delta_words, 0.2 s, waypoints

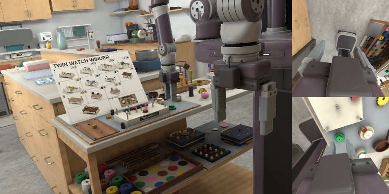R 81 334 1179, -1 100 0, -48 0 88, 36. L 171 205 499, 0 100 0, -60 0 80, 94. Base. Camera 401, -3 26 96, 99 10 0

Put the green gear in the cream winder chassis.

R down 1 tipaway 0 L right 0 B500500500
